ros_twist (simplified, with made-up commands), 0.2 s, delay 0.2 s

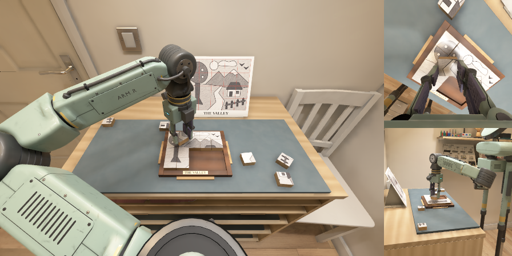R 587 35 83, 1 1 -100, 63 -78 0, 39. Base. Head 0 45. Camera 237 0 467, 71 0 -70, 0 -100 0

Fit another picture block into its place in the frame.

twist: {linear: {x: -0.067, y: -0.090, z: -0.009}, angular: {x: -0.02, y: -0.01, z: -0.99}}
gripper: {position: 0.029}
cmd_vel: {linear: {x: 0.000, y: 0.000}, angular: {z: 0.00}}
head: {pan: 0.00, tilt: 0.00}
